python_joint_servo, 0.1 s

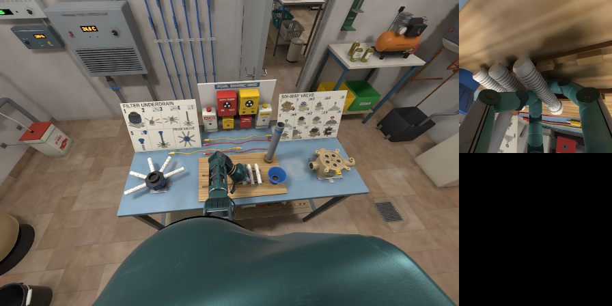R joints 21 25 55 -46 -99 -23, 440 -295 892, 14 -53 -84, 97 25 0, 11, tips 0 -6 144, 24 14 154, -7 4 146. Torso joints 827. Base. Head -26 55. Camera 94 -32 1711, 52 -25 -82, -44 -90 0
arm.servo_j([0.373, 0.435, 0.957, -0.807, -1.730, -0.397])
arm.gripper.move(0.011)
arm.move_thumb(0.000, -0.006, 0.144)
arm.move_index(0.024, 0.014, 0.154)
arm.move_middle(-0.007, 0.004, 0.146)
torso.move(0.827)
base.move(0.000, 0.000, 0.000)
head.move(-0.451, 0.960)

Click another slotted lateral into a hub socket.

arm.servo_j([0.374, 0.424, 1.009, -0.813, -1.759, -0.429])
arm.gripper.move(0.018)
arm.move_thumb(0.000, 0.007, 0.135)
arm.move_index(-0.021, -0.013, 0.118)
arm.move_middle(0.017, -0.009, 0.126)
base.move(0.000, 0.000, 0.001)
